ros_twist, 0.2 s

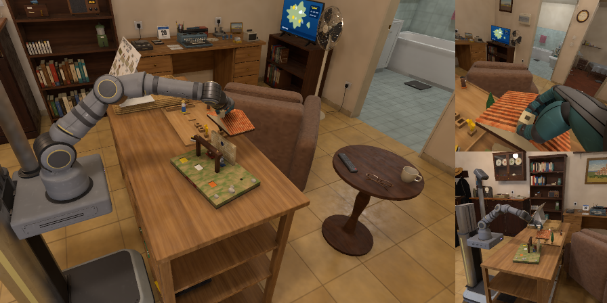R 657 31 239, -1 55 -84, 99 10 5, 17, tips 13 24 105, 17 53 106, 4 54 105. Base. Camera 211 -868 752, 39 72 -58, 89 -45 4

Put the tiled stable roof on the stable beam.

twist: {linear: {x: -0.046, y: -0.024, z: 0.030}, angular: {x: 0.01, y: -0.02, z: 0.02}}
gripper: {position: 0.002}
thumb: {thumb_x: 0.000, thumb_y: 0.000, thumb_z: 0.000}
index: {index_x: 0.000, index_y: 0.000, index_z: 0.000}
middle: {middle_x: 0.000, middle_y: 0.000, middle_z: 0.000}
cmd_vel: {linear: {x: 0.000, y: 0.002}, angular: {z: 0.00}}
